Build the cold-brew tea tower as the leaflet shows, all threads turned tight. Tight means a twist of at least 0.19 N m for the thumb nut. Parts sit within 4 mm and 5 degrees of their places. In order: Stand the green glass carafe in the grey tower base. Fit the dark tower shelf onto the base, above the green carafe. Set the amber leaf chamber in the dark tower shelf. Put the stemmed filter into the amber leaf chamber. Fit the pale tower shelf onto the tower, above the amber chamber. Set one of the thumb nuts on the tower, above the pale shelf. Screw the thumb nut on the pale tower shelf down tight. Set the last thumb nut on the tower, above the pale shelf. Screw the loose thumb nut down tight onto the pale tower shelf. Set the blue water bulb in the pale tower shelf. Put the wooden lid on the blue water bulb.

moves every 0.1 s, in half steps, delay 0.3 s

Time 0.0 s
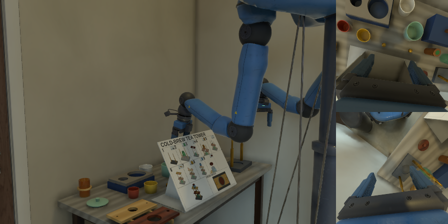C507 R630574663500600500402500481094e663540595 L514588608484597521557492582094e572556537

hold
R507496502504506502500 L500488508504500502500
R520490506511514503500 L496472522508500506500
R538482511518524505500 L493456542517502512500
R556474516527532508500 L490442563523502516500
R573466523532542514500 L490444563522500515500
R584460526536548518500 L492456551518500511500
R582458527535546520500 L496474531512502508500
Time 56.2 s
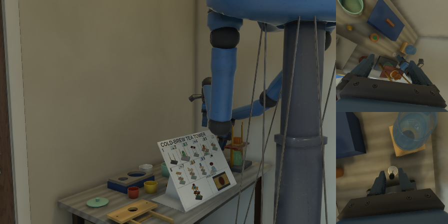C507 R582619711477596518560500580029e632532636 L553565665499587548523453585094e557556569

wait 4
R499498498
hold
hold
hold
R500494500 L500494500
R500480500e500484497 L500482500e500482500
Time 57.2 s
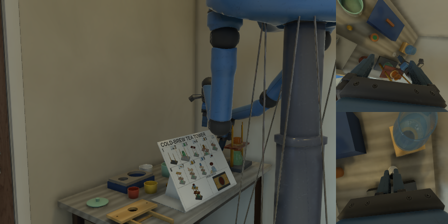C507 R582619711477596518560500580013e632532636 L553565665499587548523453585094e557556569

R502466499e502466499 L500466500e500464500
R500454500e502460499 L502456499e500456500
R500454497e502464496 L500454497e500460503
R500458500e502462499 L502458499e500460500
R500472500e498460504 L500474500e501466494
Re498478504 L500492500e501482494
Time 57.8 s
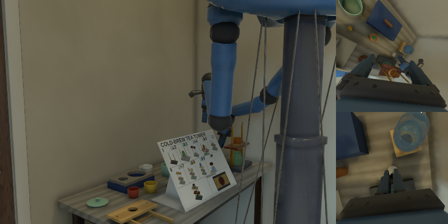C507 R582612711477596518560500580013e632527635 L553559665499588548523453585094e557550569

hold
hold
hold
hold
R502480499
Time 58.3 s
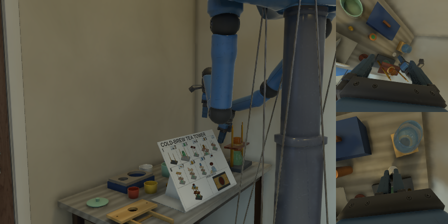C507 R582606711477596518560500580013e632520636 L553553665499588548523453585094e557543569

R502458496500502500500
R506432492500504500500
R510412487500506500500
R516398479500508500500
R526394471500510500500
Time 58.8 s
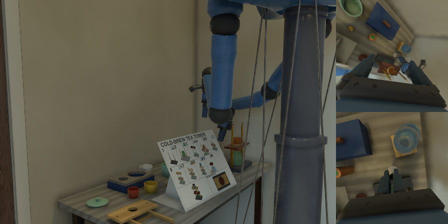C507 R582602711477596518561500579013e633523633 L553553665499588548523453585094e557544569

R540404460500510500500
R550420451500508500500 L500498500
R557446443498508501500
R557470440497508500500
R548496451
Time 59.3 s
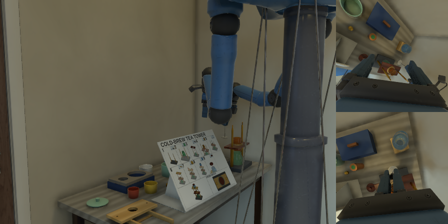C507 R588575704478595521567499574013e639532622 L553553665499588548523453585094e557544569

R533512468499504498500
R517518483
R506514495
R500508500
hold
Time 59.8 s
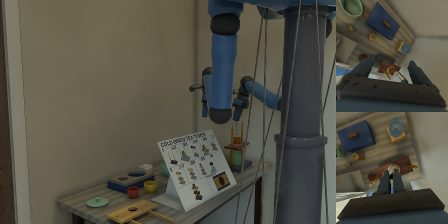C507 R602569690479596521571500570013e648539610 L554552665499587548523453585094e557543569

hold
hold
hold
R500502500
R500506500
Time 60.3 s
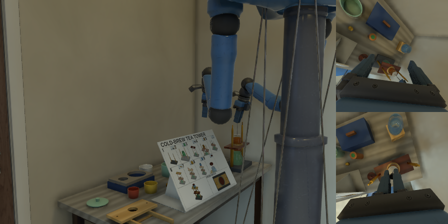C507 R602571690480596521571500570013e648539609 L553553665499587548523453585094e557543569

R500510500
R500510500
R499510498
R500510497
R502508499
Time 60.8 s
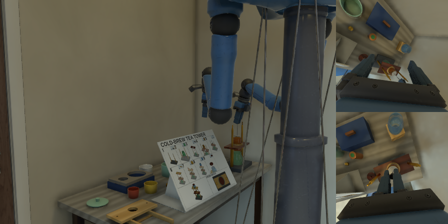C507 R602573690480596521571500570013e649539609 L553553665499588548523453585094e557543569

R500508500
R500510500
R500510500
R500508500
hold
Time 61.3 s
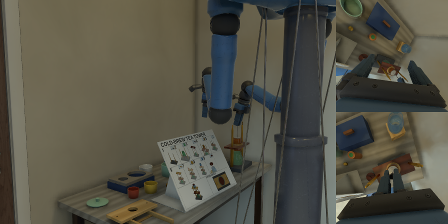C507 R602576690480596521571500570013e649540608 L553552665499587548523453585094e557543569

hold
hold
R500514500
R500528500
R502538499
R500542500
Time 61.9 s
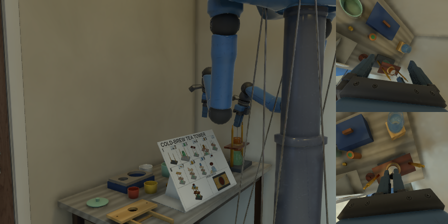C507 R602577690480596521571500570013e649540608 L553552665499587548523453585094e557543569

R500542500
R500538497
R500528497
R500518500
R500508500
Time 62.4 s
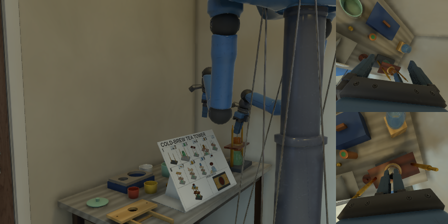C507 R602589690480596521571500570013e650540606 L553553665499588548523453585094e557543569

hold
hold
R500500500500500500519
hold
hold
R500498500
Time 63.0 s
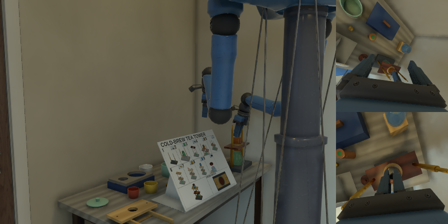C507 R602592690480596521571500570013e650540606 L553553665499588548523453585094e557543569

hold
hold
R503490497 L491500495499494498500
R505474493 L475504485499486493500
R510460487501498502500 L452506470500474487500
R514452479501496502500 L429508457498460481500
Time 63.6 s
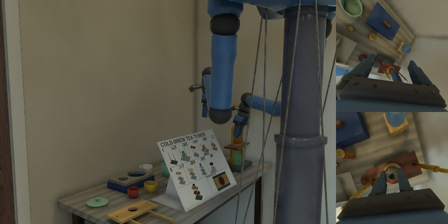C507 R602592690480596521571500570032e650540606 L553553665499587548523453585094e557543569

R518462459504492502500 L412512446497450477500
R521482437505488503500 L402514440497444474500
R520508417508484504500 L401514436497440474500
R515530405511480504500 L402516433497440474500
R503548399511478504512 L403518429498438476500
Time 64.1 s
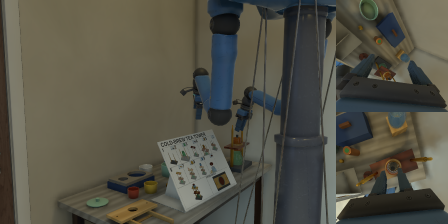C507 R606582682477595522568499573032e655543597 L535555654497589546484455588094e556544561

R486560403510476502500 L405518428497438477500
R472568412510476502500 L407520424497438477500
R464572418510478500500 L410522421498438478500
R465570423510482500500 L416526416499438480500
R470566429508484501500 L421526412499438480500
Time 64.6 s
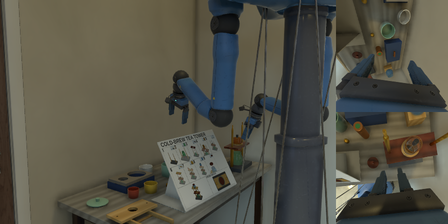C507 R607592659470592526554494584033e666544576 L511559637494591542433466566094e556545557

R478554438507486499500 L427528407500438482500
R483538454504490499500 L433530402499438483500
R491524474503494500500 L439532400499438483500
R497510490 L442534397502436483500
L447536397502436483500
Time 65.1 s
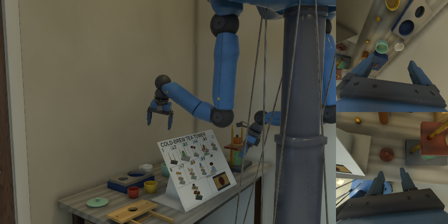C507 R598611637466590529538485591044e677543569 L486567611489592537402485509094e557545555

L452540394502434483500
R500500500 L460542394500432482500
L466544391500430482500
L470548390499426480500
L476554391499420477500
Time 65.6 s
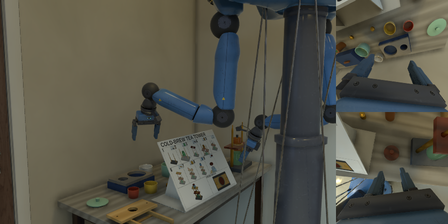C507 R597613635465589529536484592044e678542569 L473576585485594532410501455094e557545554

L481558394498414476500
L488562396497410474500
L496566400495406475500
L502570408494404477500
L505572421489408478500
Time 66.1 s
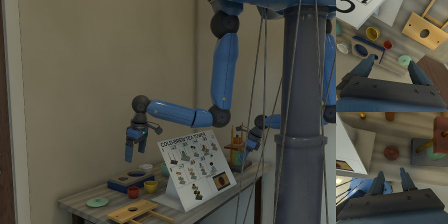C507 R597613635465589529536484592044e678542569 L466592552486597520475516405094e551544553

L508572434488412479500
L508566452487426485500
L506554472490446490500
L503538485493466495500
L502524493496482498500
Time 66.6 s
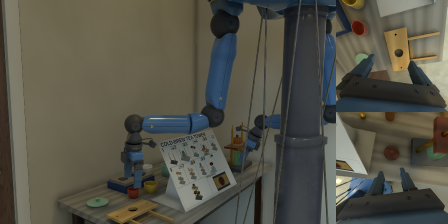C507 R597613635465589529536484592044e678542569 L467609532496600507553508416094e546544551

L502512499497492497500
L500504500499496498500
hold
hold
hold
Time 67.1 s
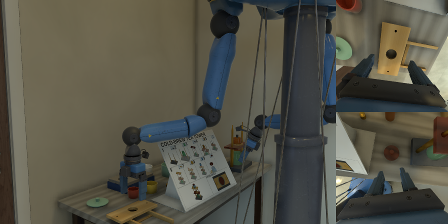C507 R597613635465589529536484592044e678542569 L468619527500600501577500436094e542543550

hold
L497518503500502500500
L495538504498502501500
L497550503498502501500
L498554501
L500546500
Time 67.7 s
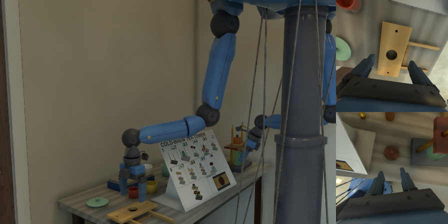C507 R597613635465589529536484592044e678542569 L467622528500600500577500436094e542543549

L500532500
L502516499
hold
hold
L500498500500500500481
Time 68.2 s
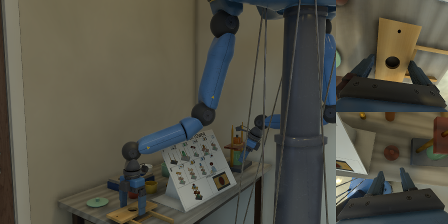C507 R597613635465589529536484592044e678542569 L467634528500600500576500435094e537542548

hold
hold
hold
L500500500
hold
hold
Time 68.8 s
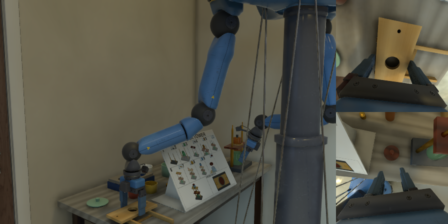C507 R597613635465589529536484592044e678542569 L467634528500600500576500435086e537542548

hold
L500482500
L498462504
L490444519500498500500
L480432539500494500500
L471430565500494500500
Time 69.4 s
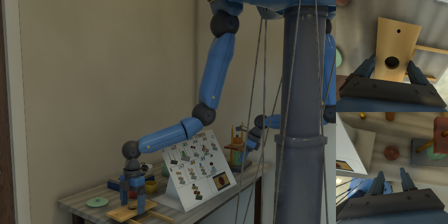C507 R597613635465589529536484592044e678542569 L467631528500600500576500435085e538542548

L470438589502494499500
L478446603503494500500
L492452607
L510458610502496499500
L526464611502496499500
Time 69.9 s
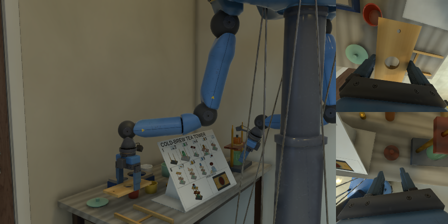C507 R597613635465589529536484592044e678542569 L460614545500600500579500439085e539543552

L540468606
L552470605501498502500
L562476602
L568478596502500499500
L573478593
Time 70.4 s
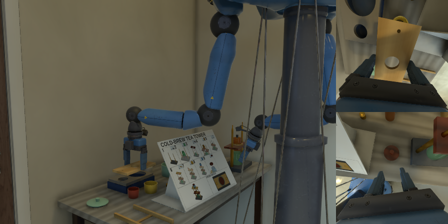C507 R597613635465589529536484592044e678542569 L466603575499600500581500442085e544544557

L576480590
L578482589
L581482586
L582482585
L584482584
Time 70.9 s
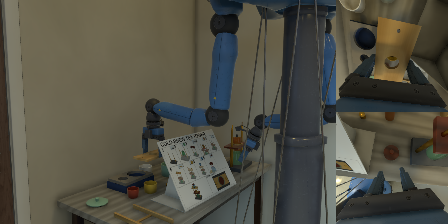C507 R597613635465589529536484592044e678542569 L486597601499600500581501442085e553544557

L584482584
L585482585
L585482583
L585482583
L585480583
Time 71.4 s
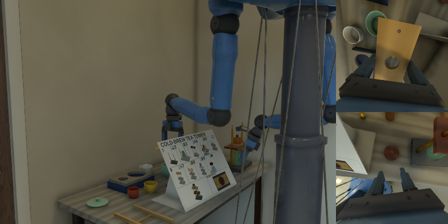C507 R597613635465589529536484592044e678542569 L509592624499600500581501442085e555545559

L585480583
L585480583
L585478583500500497500
L584476584
L585476585502500499500
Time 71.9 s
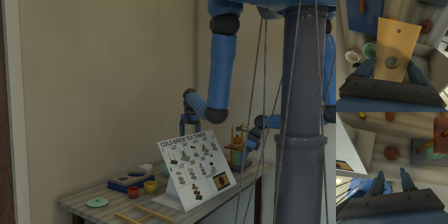C507 R597613635465589529536484592044e678542569 L532587647499600500581501442085e553543569

L584474584
L581472584502498499500
L580470585
L581468584
L581466584500498500500
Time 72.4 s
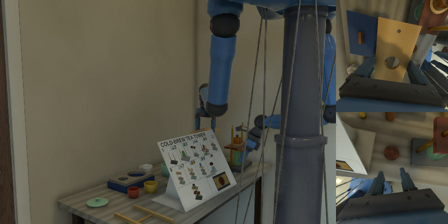C507 R597613635465589529536484592044e678542569 L556580670500600500582500442085e557538589

L578466583
L573468577502498499500
L567470572
L551474556
L536480541
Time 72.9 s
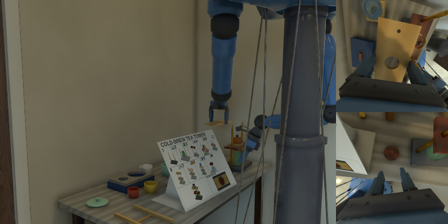C507 R597613635465589529536484592044e678542569 L578572693500600500583500444085e566523612

L522490524
L510492512
L504496505500498500500
hold
hold
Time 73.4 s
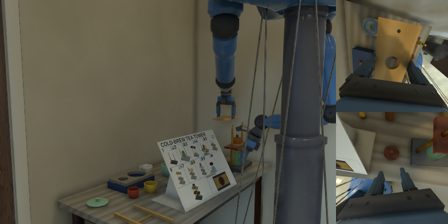C507 R597613635465589529536484592044e678542569 L589567705500600500583500444085e573508626

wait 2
L510500487
L521502472
L532502461
L537502454
L540504451500502500500
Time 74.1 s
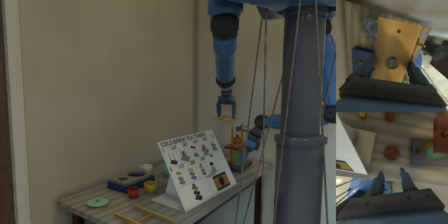C507 R597613635465589529536484592044e678542569 L590567705500600500584500445085e573508626

L539504453
L532506461
L521508472
L513510484
L505510493
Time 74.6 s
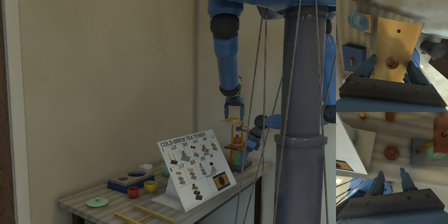C507 R597613635465589529536484592044e678542569 L600568692500600501583500444085e577518616

hold
hold
hold
hold
hold
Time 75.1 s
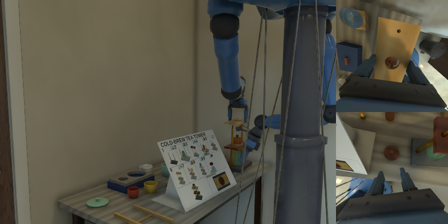C507 R597613635465589529536484592044e678542569 L604571688500600500583500444085e578521613

L500502500
L501506502
L501508502500498500500
L502508499
L500508497
L499508498
L500508500
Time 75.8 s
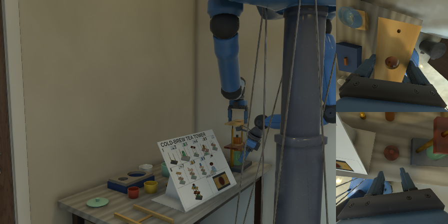C507 R597613635465589529536484592044e678542569 L604572689500600500584500445085e578520613

L500510500
L500508500
L500508500
L500510500
L502510499
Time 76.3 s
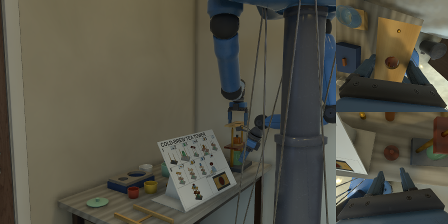C507 R597613635465589529536484592044e678542569 L604575689500600500583500445085e578521613

hold
L499502498
hold
hold
L500498500
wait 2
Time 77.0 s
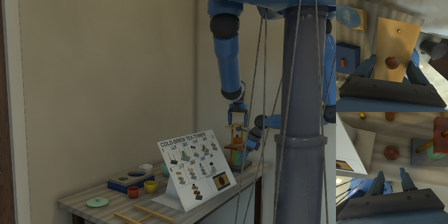C507 R597613635465589529536484592044e678542569 L604577689500600500583500445085e578521613

hold
L500500500500500500510
hold
hold
hold
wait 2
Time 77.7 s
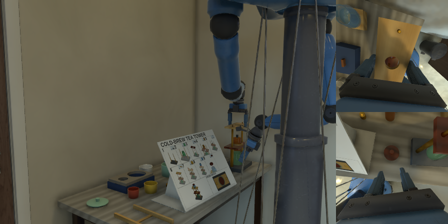C507 R597613635465589529536484592044e678542569 L604577689500600500583500445094e578520613

L502492499
L500476497
L492462496503506497500
L478452492508514494500
L458454480514522491493
L429468467518530488500
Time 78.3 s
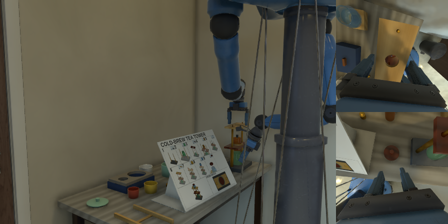C507 R597613635465589529536484592044e678542569 L603572688501600501582500443094e577521612

L411484457520534489500
L400500450519534492500
L397512450518532493493
L400522447517530496500
L403530445516528500500
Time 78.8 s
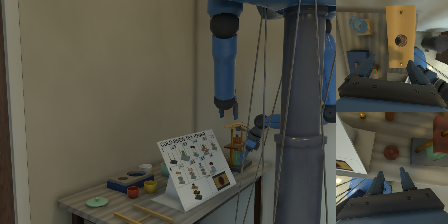C507 R597613635465589529536484592044e678542569 L587565681512598515566503425087e568532600

L405536443513526503500
L406540445511524504500
L408546444511524507500
L411550441509524508492
L414552439506522508500
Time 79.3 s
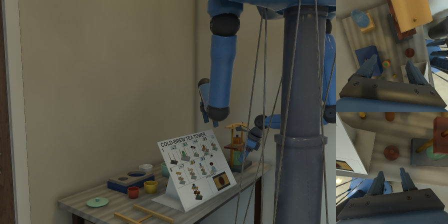C507 R597613635465589529536484592044e678542569 L559572666519595525544515411080e556542577

L417554439504522507500
L417558439499524508500
L418558438499526508493
L420560434497526505500
L420560431493528504500
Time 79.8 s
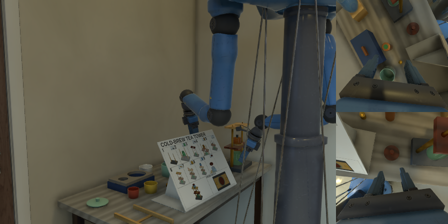C507 R597613635465589529536484592044e678542569 L535587649519594527522523405072e555544561

L422558430488532502500
L425558427485536497492
L428558422478540489500
L436558421475542485500
L448560426472544479500
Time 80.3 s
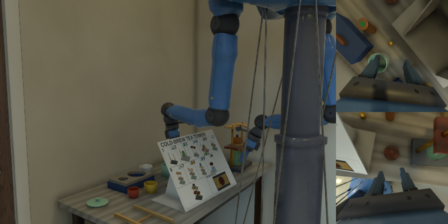C507 R597613635465589529536484592044e678542569 L513603630523596516494518402059e553544560

L464556437475540476493
L483546457481530480500
L495536475487518487500
L501522489492510494500
L503510495
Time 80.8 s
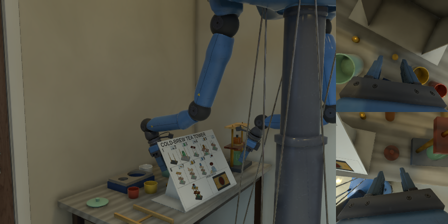C507 R597613635465589529536484592044e678542569 L499621609543589482457502410050e532539574

L502502499500502500500
hold
hold
hold
hold
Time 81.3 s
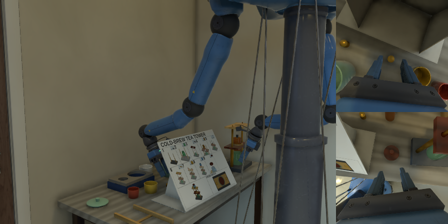C507 R597613635465589529536484592044e678542569 L499624608545586477453500412050e529537577

hold
hold
L503500500
hold
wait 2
L504516499
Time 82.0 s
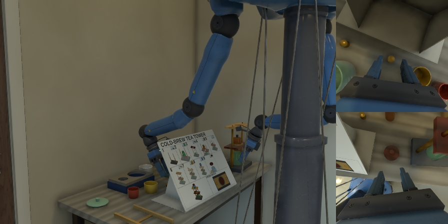C507 R597613635465589529536484592044e678542569 L500624608544586477453500412050e529537577

L509532498
L513542497
L512546496
L509540495
L507528496
hold
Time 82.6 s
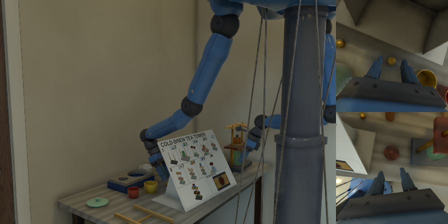C507 R597613635465589529536484592044e678542569 L501630607545586476453500412050e527536579

L500502500
L502500499498500501464
hold
hold
hold
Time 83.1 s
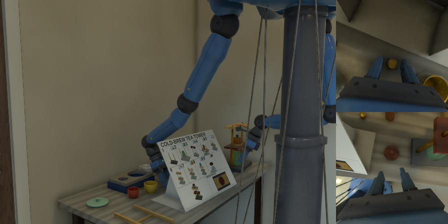C507 R597613635465589529536484592044e678542569 L503637607544586477453500412050e523533582

hold
hold
hold
hold
L498482501500498500500
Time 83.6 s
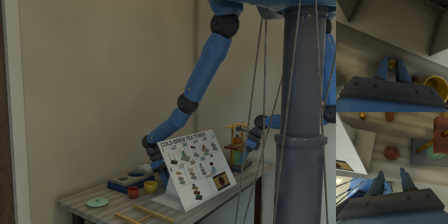C507 R597613635465589529536484592044e678542569 L503637607544586476453499412025e524533582

L498462504501494502500
L494446518502486506500
L491434536504474512500
L489430563508460516500
L497434582511450520500
L514432587515448519500
